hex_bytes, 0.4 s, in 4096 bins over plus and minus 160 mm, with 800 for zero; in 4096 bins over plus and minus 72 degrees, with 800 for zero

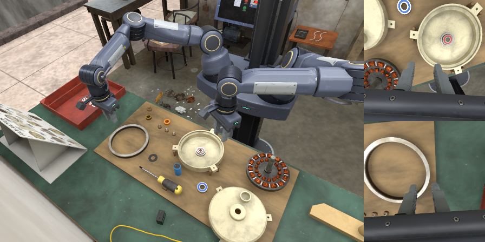R -342 694 646, 0 100 0, -83 0 56, 26. L 93 635 493, -6 100 -6, -49 2 87, 33. Base. Camera 1673, -5 75 66, 100 7 0

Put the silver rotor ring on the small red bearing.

81D858A688017F67FEC495C940F7A2846897628B35800800800
